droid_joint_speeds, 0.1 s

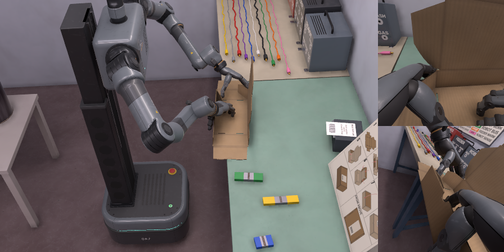R joints 35 65 -82 123 11 -28 53, 419 -58 811, 3 13 -99, 66 74 11, 96, tips 18 -17 120, 29 103 125, 6 107 123, -17 101 121. L joints 19 58 -61 115 8 -30 105, 501 67 841, 2 -65 -76, -99 -9 5, 96, tips 17 13 120, 30 -115 118, 6 -111 122, -18 -109 120. Torso joints 683. Base. Camera 405 -1509 2181, -6 72 -69, 100 1 -7

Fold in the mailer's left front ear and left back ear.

[0.00, 0.00, 0.00, 0.00, 0.00, 0.00, 0.00, 0.00, 0.000, 0.000, 0.000, 0.000, 0.000, 0.000, 0.000, 0.000, 0.000, 0.000, 0.000, 0.000, -0.03, 0.05, 0.02, 0.04, 0.00, 0.02, 0.01, 0.15, 0.000, 0.000, 0.000, 0.000, 0.000, 0.000, 0.000, 0.000, 0.000, 0.000, 0.000, 0.000, 0.000, 0.000, 0.000, 0.00]
